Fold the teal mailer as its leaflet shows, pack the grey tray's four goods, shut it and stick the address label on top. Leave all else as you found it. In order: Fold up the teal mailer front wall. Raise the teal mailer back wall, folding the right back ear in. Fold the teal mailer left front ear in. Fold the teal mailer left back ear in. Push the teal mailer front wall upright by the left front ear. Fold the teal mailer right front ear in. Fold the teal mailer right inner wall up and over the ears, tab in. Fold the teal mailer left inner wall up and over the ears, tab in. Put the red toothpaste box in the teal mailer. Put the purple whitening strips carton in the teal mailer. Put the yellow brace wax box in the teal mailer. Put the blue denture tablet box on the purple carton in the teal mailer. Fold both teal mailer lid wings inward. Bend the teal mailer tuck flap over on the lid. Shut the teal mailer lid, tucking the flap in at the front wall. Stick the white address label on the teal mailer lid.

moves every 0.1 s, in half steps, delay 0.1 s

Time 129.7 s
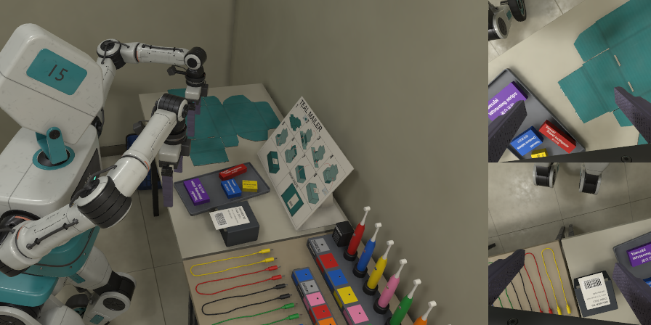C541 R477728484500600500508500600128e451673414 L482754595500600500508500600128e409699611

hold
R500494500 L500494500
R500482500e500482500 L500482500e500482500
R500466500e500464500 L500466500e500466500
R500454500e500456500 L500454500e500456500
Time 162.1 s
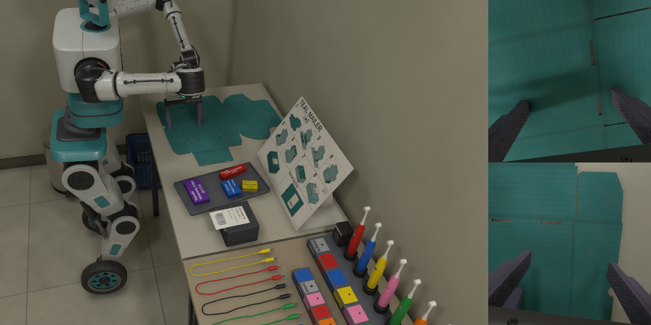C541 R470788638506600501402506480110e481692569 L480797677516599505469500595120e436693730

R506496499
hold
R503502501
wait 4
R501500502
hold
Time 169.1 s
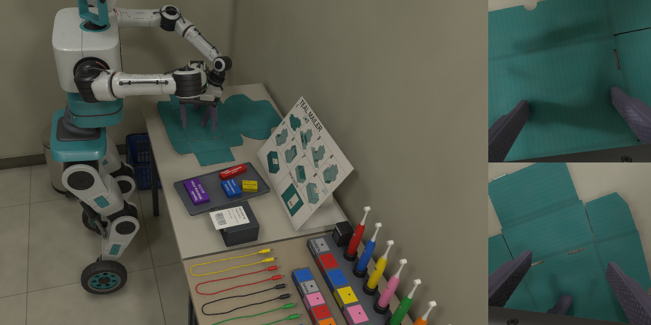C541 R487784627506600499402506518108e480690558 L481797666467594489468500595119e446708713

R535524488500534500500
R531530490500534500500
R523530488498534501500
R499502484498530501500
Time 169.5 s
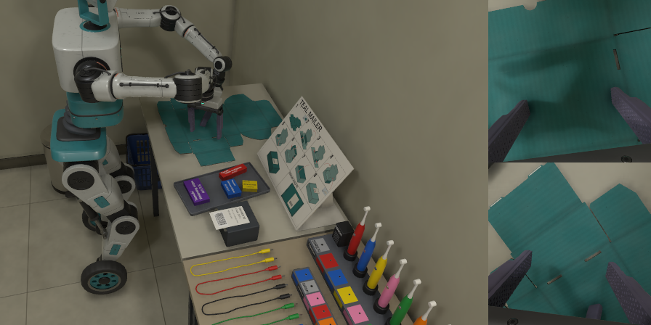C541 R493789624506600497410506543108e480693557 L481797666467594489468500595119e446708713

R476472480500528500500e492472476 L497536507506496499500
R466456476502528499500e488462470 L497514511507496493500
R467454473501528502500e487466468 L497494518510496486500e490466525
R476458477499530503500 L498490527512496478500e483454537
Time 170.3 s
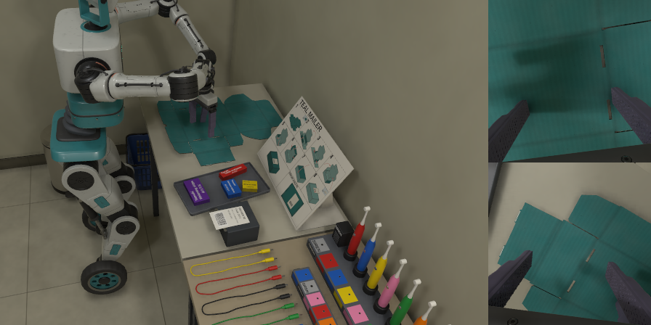C541 R493777620501600500438501579086e478686550 L481795674497600500466499594120e439695725

R585524541509528506500 L499504524510500468500
R583536535507526503500 L500512514506500480500
R580550530504524502500 L500524504
R576560528503524501500 L499532503
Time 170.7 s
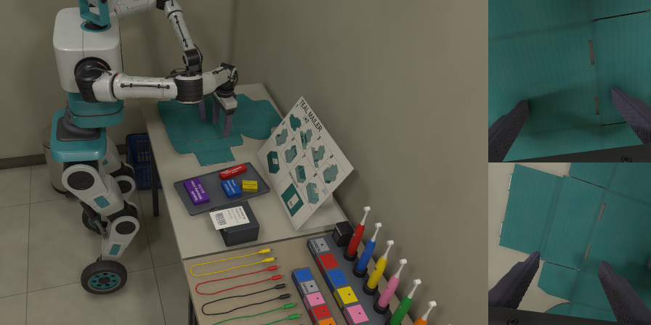C541 R511784628497600505456494589085e481695560 L481797678513599505466500594120e437692728

R569558523502524499500 L500538500
R544540515 L500540500
R520518506502504499500
R507508500
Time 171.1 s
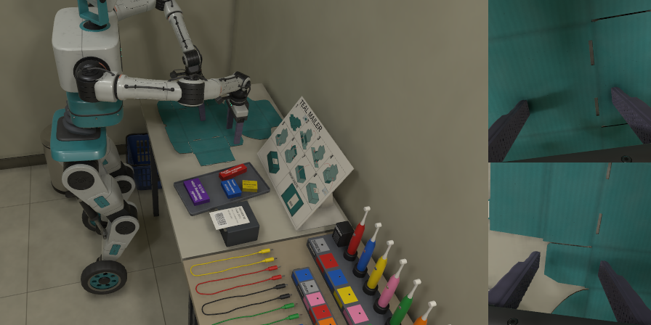C541 R520792631497600506466493594085e481703568 L481797678513599505466500594120e437692728

hold
hold
R504502502
R505502504
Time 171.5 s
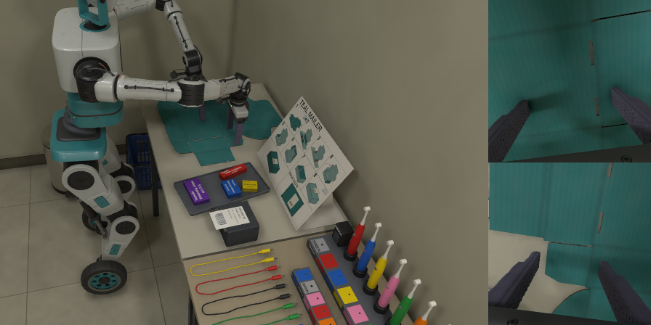C541 R520792631498600507466493594085e481703567 L481797678513599505466500594120e437692728

hold
R502504503
hold
hold
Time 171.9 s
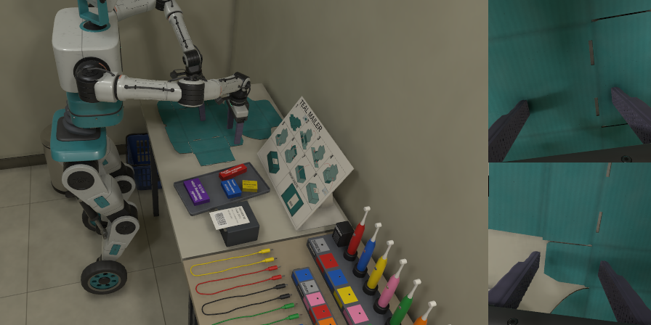C541 R520792631498600507466493594085e481703568 L481797678513599505466500594120e437692728

hold
R476482491497484499505e498472478
R446462482499470498510e496450453
R428456479499466498500
R424464484497466499511
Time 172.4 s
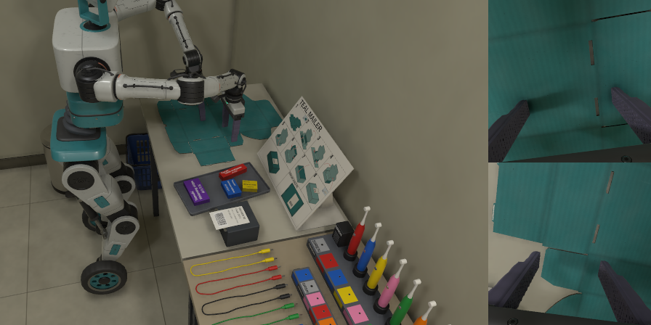C541 R512786629499600506453494588085e480695560 L481797678513599505466500594120e437692728

R442480494497464499500
R462494500497464499500
R470502505497464499500
R471506506499464498504 L503540501
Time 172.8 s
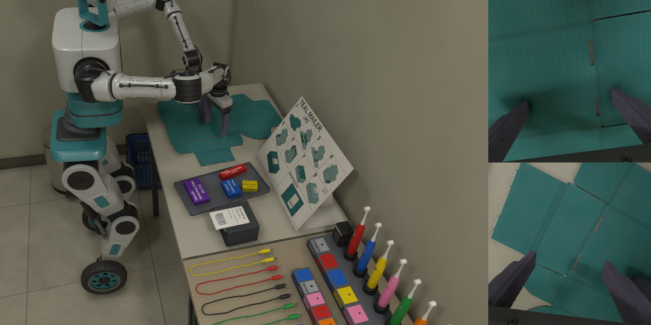C541 R499781628500600504431497572096e480692556 L481797678513599505466500594120e437692728

R466508507499464498500
R462508507497464499500e500492507
R461508510497464499500e500492512 L503540501500498500500
R461508510499464498503e500496507
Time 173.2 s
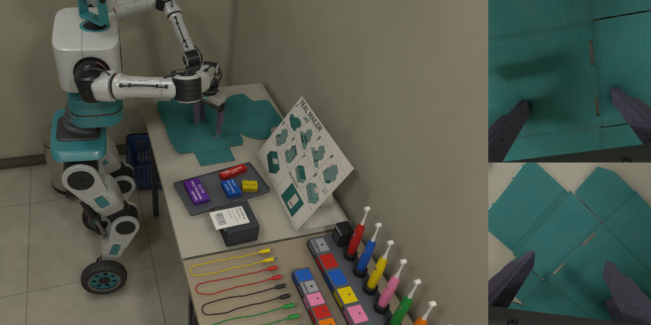C541 R491782629501600503414500550100e480691557 L481797678513599505466500594120e437693728

R460510508499464498500e500496507
R460508508499466498500
R461508510497466499500
R463508509497464499503
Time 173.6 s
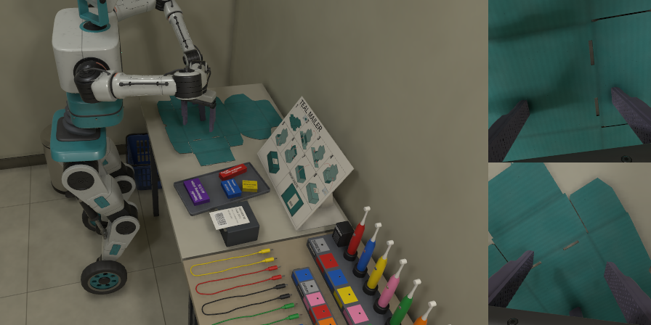C541 R481783631503600502403502525103e480690560 L481797678513599505466500594120e437693728

R460508508499464498500 L504540500
R460508508499464498500
R463508509499464498500
R463508509497464499503
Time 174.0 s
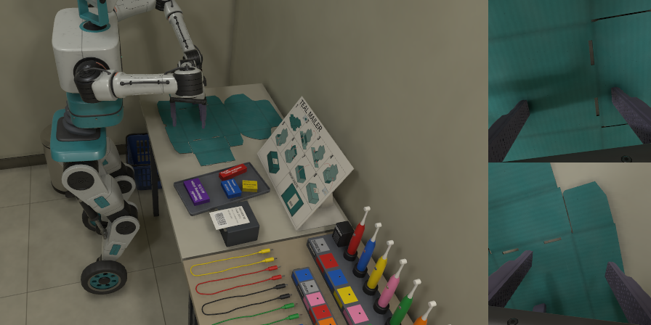C541 R472784633504600502400504497106e480690563 L481797678513599505466500594120e437693728

R469506507497464499500
R478510507499466498500e499494517
R482532509499476498500 L506540501
R484554508500488500500
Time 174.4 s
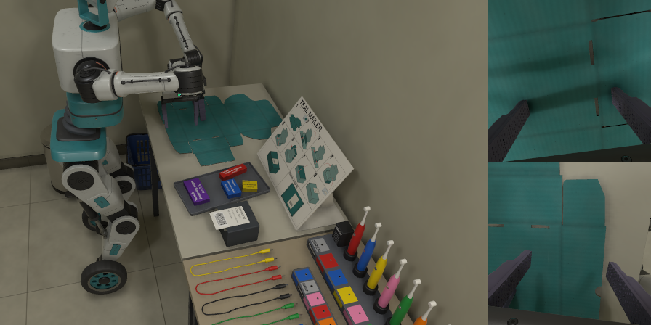C541 R465786634506600502404506472109e480690567 L481797678513599505466500594120e437693728

R495558508501494502500
R508550505
R516530507 L504540500502500499500
R523512507 L501540497504502500500
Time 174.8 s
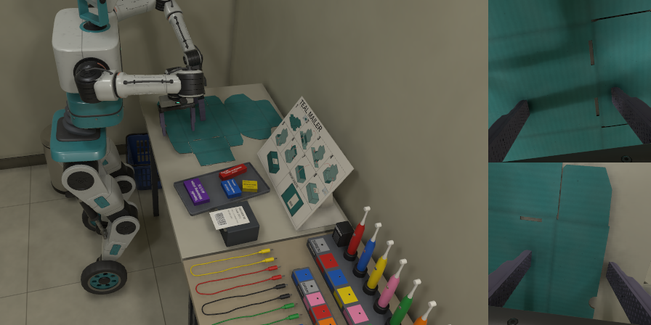C541 R464797635506600502406506468109e481697570 L481797678512599505466500594120e437693728

R524504509 L498540497506504501500
R526502507 L493540497507506503500
R531490512501502497500
R533476512 L491540496
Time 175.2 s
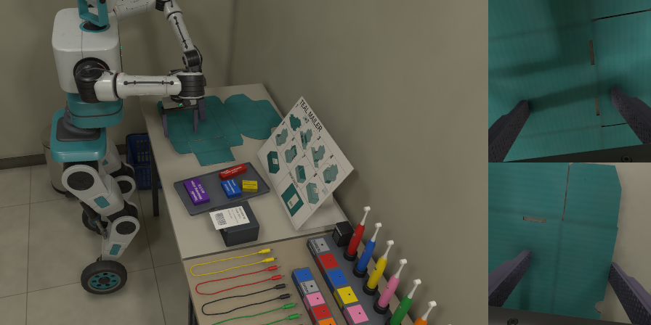C541 R466798636503600501406504467112e481697570 L482797677514599505466500594118e437693728

R537468514
R540468515
R545466512503514493507e497472492
R547468508503522493500
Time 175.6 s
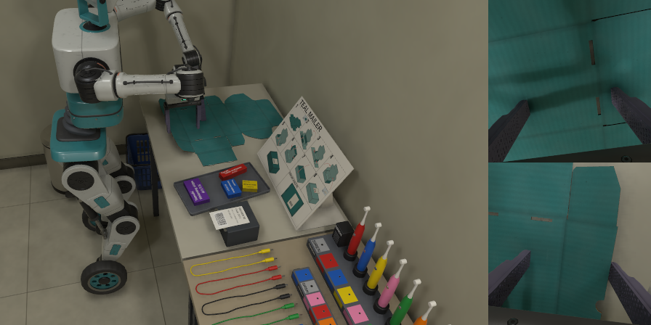C541 R469791637503600500406503467112e481693569 L482797677515599506466500594119e437693728

R540480508503516493500
hold
hold
hold
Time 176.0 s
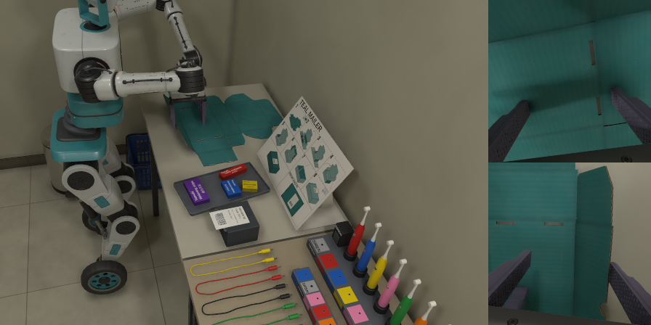C541 R473787637505600501403505475110e480692568 L482797677515599505466500594119e437693728

hold
hold
R529490501501518497500 L491540501504502507500
R547480499501532497500 L494540501504500507500
R554480497502538499500 L497540502501498506500
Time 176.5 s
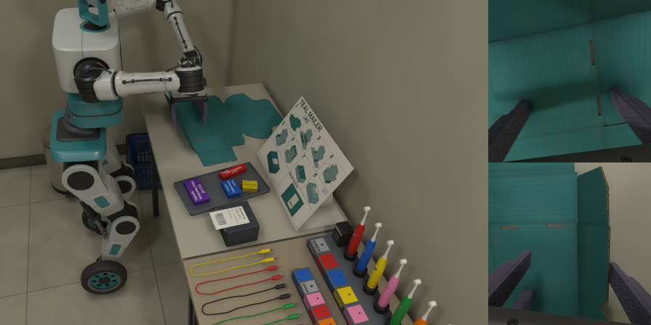C541 R477785637506600501401506487110e480691567 L482797677515599505466500594119e438693728

R552488496500538500510 L499540503500496504500
R549498495499536498500 L502540503499494503500e510516489
R545508493499536498500 L505540504499494503500
R541518491500538500489
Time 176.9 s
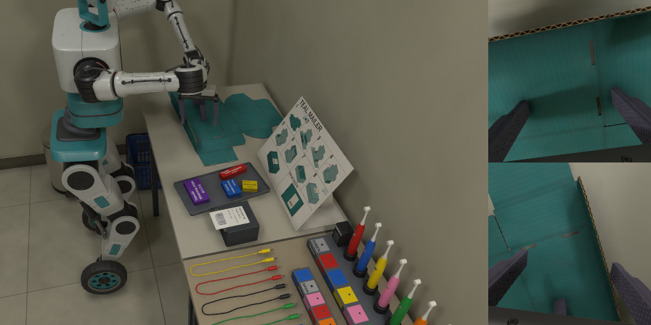C541 R486784636505600499401506513121e480691566 L482797677513599505465500594119e438692727

R543526490500538500500e501506497 L503540505500494500500
R539532487501538497500 L503540505
R531532485499536498500
R508506479499532498500
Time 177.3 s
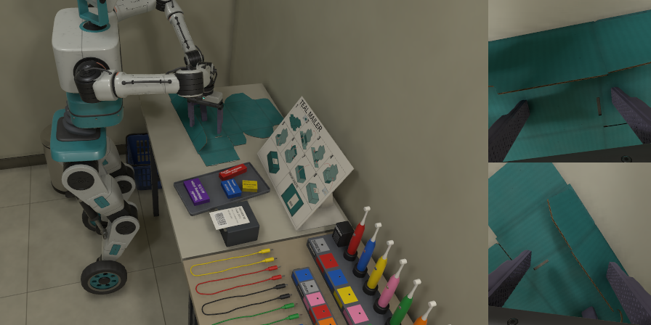C541 R492789633504600498408505539110e481693565 L483797677513599505464500593119e438692727

R488474470499530498500
R478458464499530498500
R475456464499532498500
R483460466500534500497
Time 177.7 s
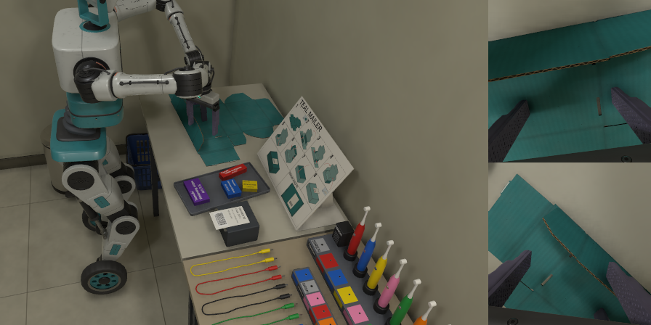C541 R487781626505600497419506559110e479688558 L483797677513599505464500593119e438692727

R502466473502534503500
R543486494504532507487e497496483
R581506516507530507476e504514507
R594518526510528508500e509528518
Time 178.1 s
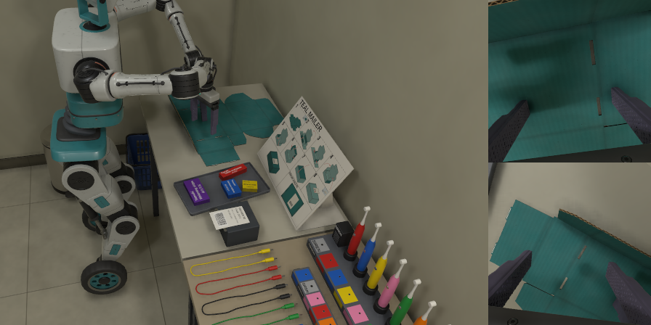C541 R495777624501600500436501577087e478687554 L483797677513599505464500593119e438692727

R595524528510528508500e510534527
R590536527508526505500e511536540
R585550527504524502500
R581560527501526502500
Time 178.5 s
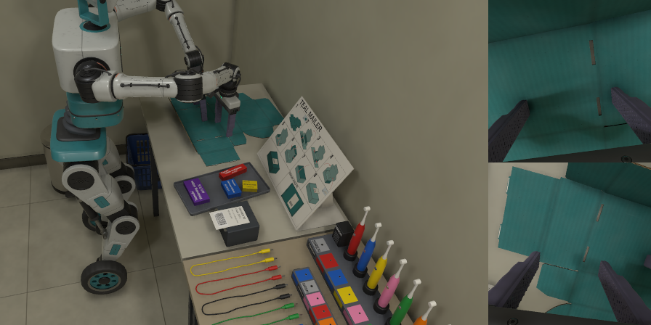C541 R513784629497600505453494588086e481696563 L483797677513599505464500593119e438692727

R574560527500524500500
R547540518502514499500
R517518508
hold
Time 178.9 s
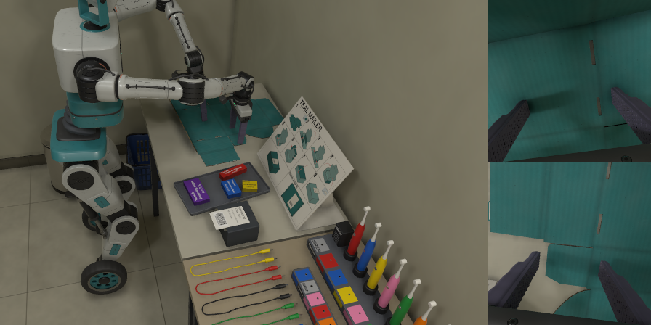C541 R523792632497600507463493593086e481703571 L483797677513599505464500593119e438692727

hold
hold
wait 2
R506506501
R506506501498500501500
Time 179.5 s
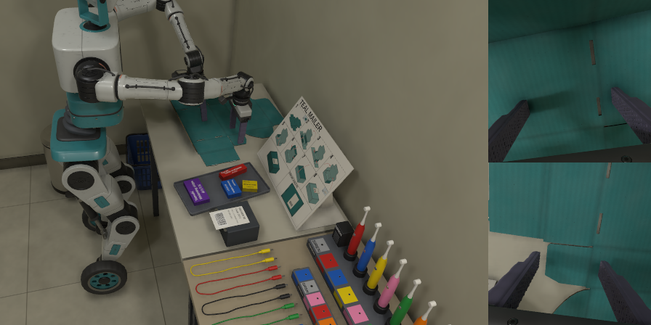C541 R523792632498600507463493593086e481703571 L483797677513599505464500593119e438692727

hold
hold
hold
R507516503
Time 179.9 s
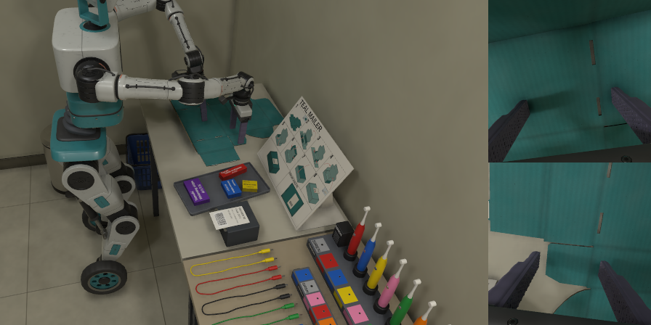C541 R523792632498600506463494593086e481703572 L483797677513599505464500593119e438692727

R509528506500498500500
R510534508500496500500
R510532508
R502522515500498500500
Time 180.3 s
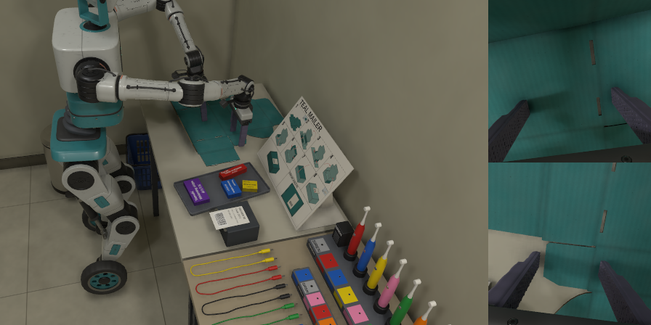C541 R525797633498600506461494592086e481708575 L483797677513599505464500593119e438692727

R497506521
R495492522
R498472515
R495456522e501470502 Le505520497
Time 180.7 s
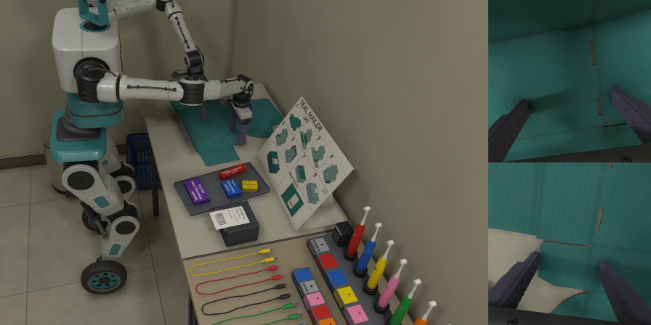C541 R524795635499600505461495592087e481706576 L483797677513599505464500593119e438692727

R494454525e502470503
R501470509508498505500e502482487 L501540506500498500500e505520497
R509492488510500505486
R515518474508500505500 L501540506
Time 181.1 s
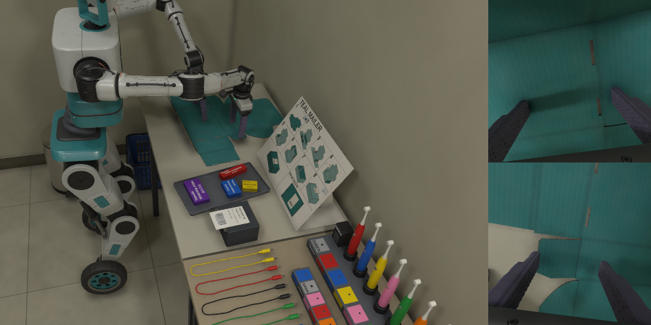C541 R524788636497600509461491592086e481702573 L483797677513599505464500593119e438692727

R516536476505500504475
R515546479505500504500
R513544483504500502500
R503528501504500502500
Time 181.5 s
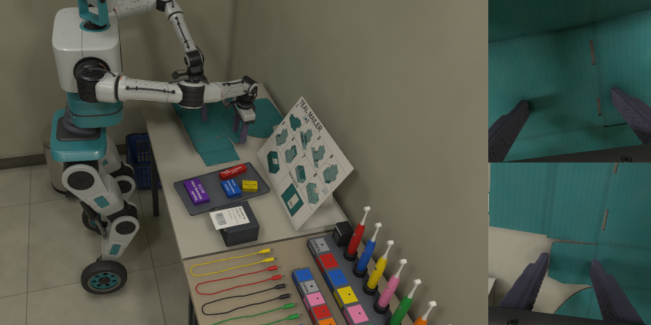C541 R526796631495599512461487591061e481708570 L483797677513599505464500593119e438692727

R495506522504500502500
R493478530504500502500
R492456529504500502460
R487448539506500501460e501468506 Le505522497
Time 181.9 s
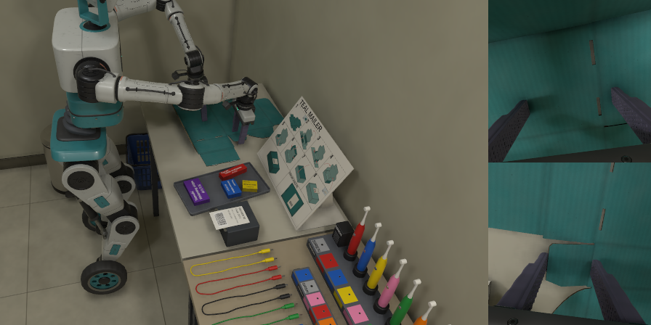C541 R524791634494599514461484591062e481706570 L483797677513599505464500593119e438693727

R484458546501500502460e500472519
R488484533490498504500e496488543
R494508518480498503460e491502562
R500518507475500501475e488506571
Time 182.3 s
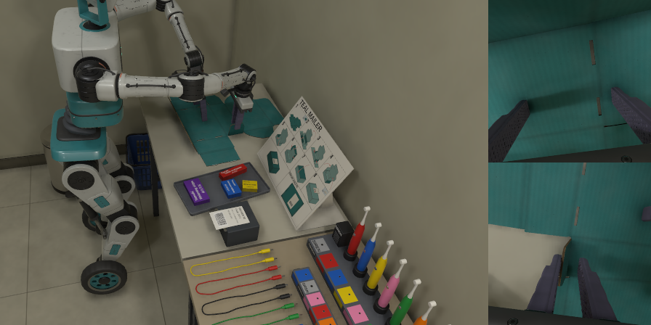C541 R521786641493599508461490591004e480703579 L483797677513599505464500593119e438693727

R500516504475500501500
R500516504485500502500
hold
hold
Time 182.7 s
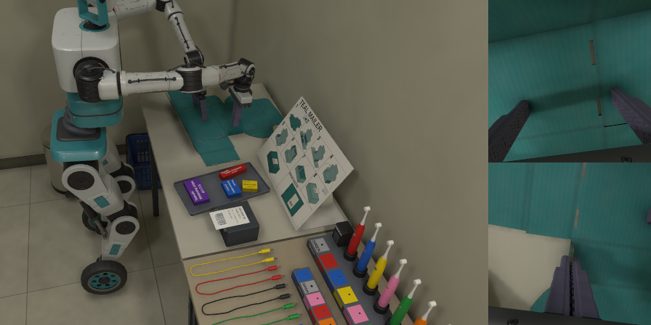C541 R521786642493600497461500592002e478703588 L483797677513599505464500593119e438693727

R500514496502500492500
R493512493507500481500
R488510491512500474500
R484508489513500471500
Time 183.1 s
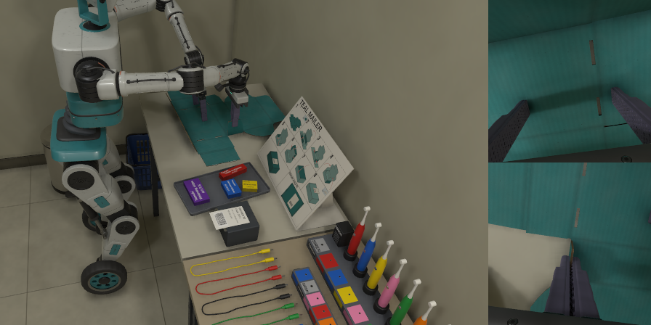C541 R519785641507600503461500592002e481697576 L483797677513599505464500593119e438693727

R477508486513500471500
R471512483513500471500e496460444
R464516480510500475500
R455524476507500484500
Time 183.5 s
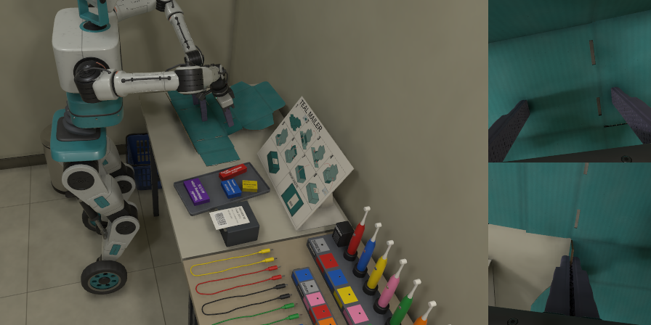C541 R515784639535593515461500592002e480688564 L483797677513599505464500593119e438693727

R449532475503500493500
R447542476501500502500
R450552477497500507500
R453558477e504522502
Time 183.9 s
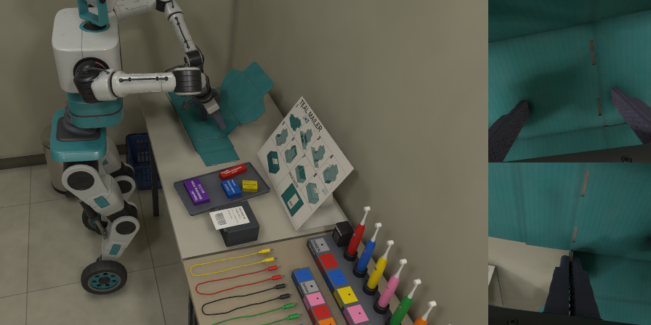C541 R507787636543588518461500592003e480689560 L483797677513599505464500593119e438693727

R457562480e504522502
R466562483e505528504
R475558487
R489552493
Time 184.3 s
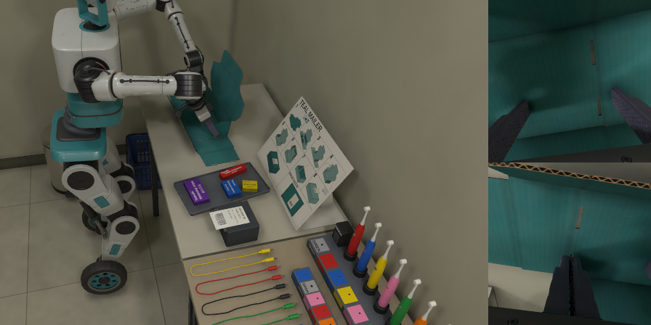C541 R501795633543589518461500592003e480693560 L483797677513599505464500593119e438693727

R498546497e503530501
hold
R503536498
hold
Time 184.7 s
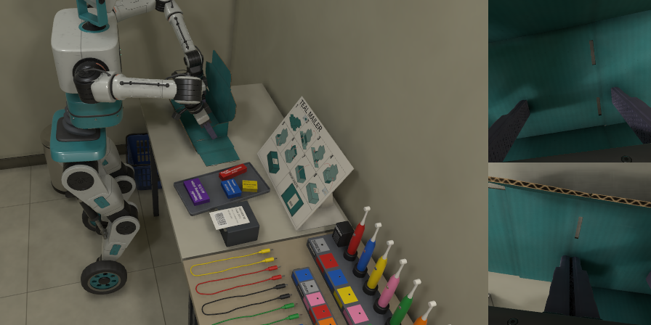C541 R500796633542589518461500592002e480695559 L483797677514599505464500593119e438693727

hold
L501526506499498503460e504502495
L501512506499498503460e500496500
L501496506500498500460
L496484509
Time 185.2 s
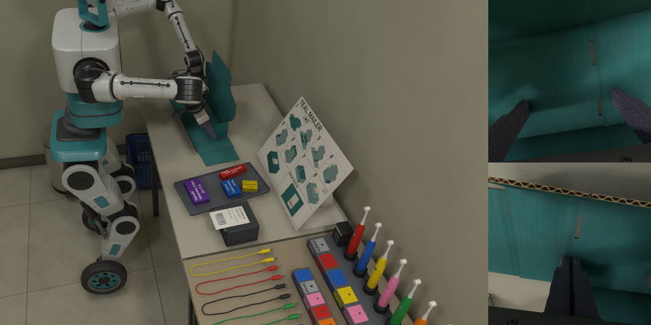C541 R500796633542589518461500592002e480695559 L483797677513599505463500593119e438692727

L476480529497498499460
L449488555496500498460
L436494568493500497460e419504586
L434496567493500497460e406518587
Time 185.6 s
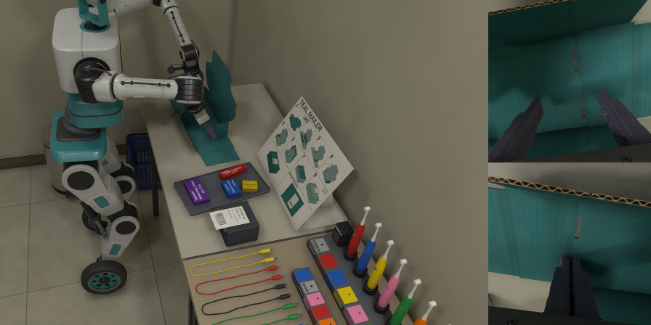C541 R500796633542589518461500592002e480695559 L474793686515599503463503593069e426690741

L436496568495500496460e394528583
L435496566495500496460e385530572
L429498556493498497500e377532560
L422500541492498498500e377532544
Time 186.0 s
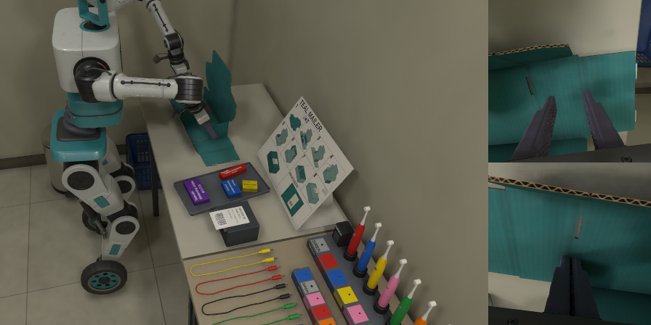C541 R500796633542589518461500592002e480695559 L459791700520598498463509593036e400697757

L418502509491500501500e401524526
L419506475492502503500e432520516
L442514449492502503500e483524503
L473520434492500503500
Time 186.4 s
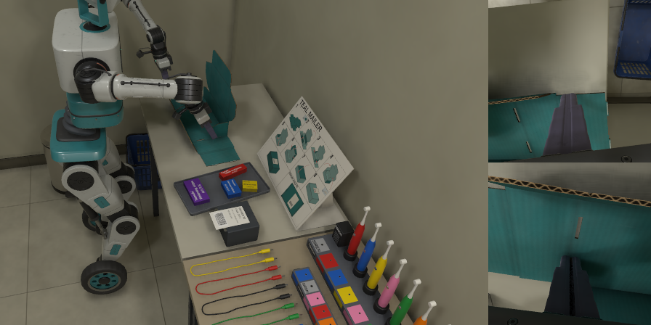C541 R500796633542589518461500592002e480695559 L441791699520598492464515592000e385702761

L507522428
L531520433498500501500
L542508476496500498500
L549494521492502495500
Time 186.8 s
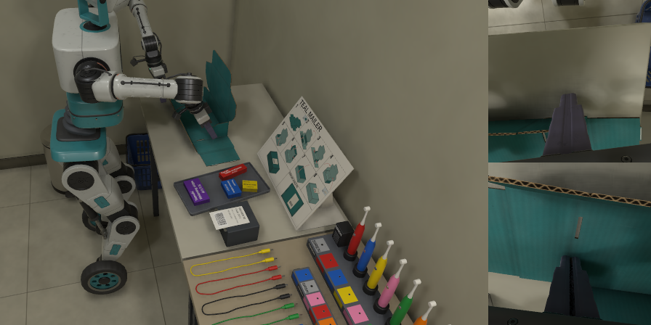C541 R500796633542589518461500592002e480695559 L442795685520597489464518592000e400704757

L560484529485502495500
L570482511476502496500
Re503516508 L574482487474504500500e508488497
L572488467473502505500
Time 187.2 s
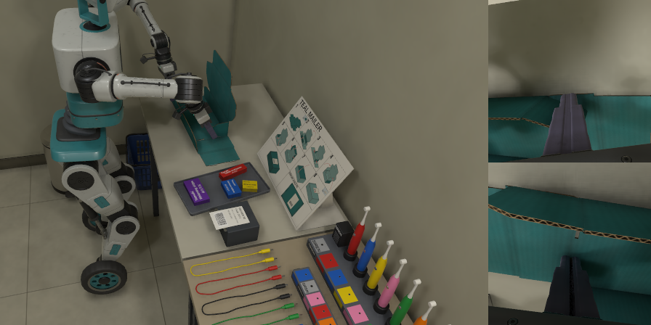C541 R501796633541589518461500592002e480695559 L455791688523594476466531589000e396702759

L565498453476500510500
L548506444480500517500
L525510438484500517500
L500516436489500516500e551508475
